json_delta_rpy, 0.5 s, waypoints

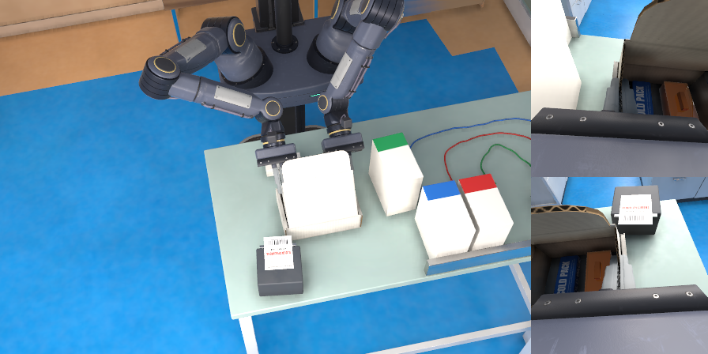R 550 -117 122, 82 0 -57, 0 -100 -1, 2. L 549 76 115, 89 2 -47, 2 -100 1, 2. Base. Camera 1555 -245 1659, -57 5 -82, 17 98 -6

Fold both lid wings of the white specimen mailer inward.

{"right": {"position": {"x": -8.6, "y": 0.1, "z": -16.9}, "rotation": {"roll": 0.1, "pitch": -9.5, "yaw": -0.2}, "grip": 0.00}, "left": {"position": {"x": -6.6, "y": -1.3, "z": -18.6}, "rotation": {"roll": -0.2, "pitch": -9.5, "yaw": 0.1}, "grip": 0.00}}
